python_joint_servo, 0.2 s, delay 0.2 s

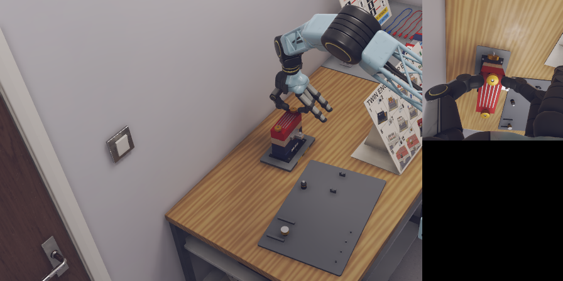R joints -18 52 -39 87 38 54 133, 808 -93 157, 0 -1 -100, -97 -25 0, 32, tips 0 -29 158, 30 124 158, 0 27 160, -30 124 158. Torso joints 556. Camera -174 1180 1424, 58 -50 -65, -73 -66 -14
arm.servo_j([-0.316, 0.914, -0.689, 1.523, 0.657, 0.945, 2.313])
arm.gripper.move(0.032)
arm.move_thumb(0.000, -0.029, 0.158)
arm.move_index(0.030, 0.124, 0.158)
arm.move_middle(0.000, 0.027, 0.160)
arm.move_ring(-0.030, 0.124, 0.158)
torso.move(0.556)

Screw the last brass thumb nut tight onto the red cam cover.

arm.servo_j([-0.207, 0.858, -0.507, 1.522, 0.483, 0.891, 1.629])
arm.move_ring(-0.030, 0.125, 0.157)
